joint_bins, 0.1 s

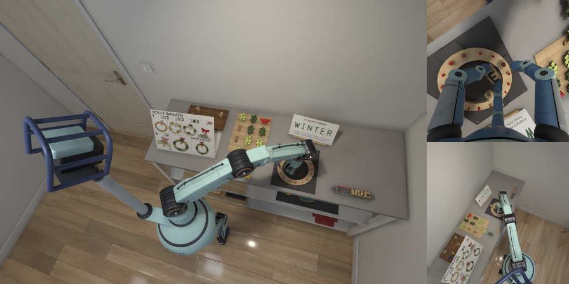R joints 56 62 50 12 82 -89, 371 -486 944, -3 32 -95, 88 47 13, 39, tips 0 -23 147, 31 18 147, -21 12 147. Torso joints 316. Base. Camera -186 -450 2266, 41 27 -87, 27 -95 -17

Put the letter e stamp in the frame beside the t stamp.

128 129 126 128 129 128 44 128 128 128 128 128 128 128 128 128 128 128 128 128
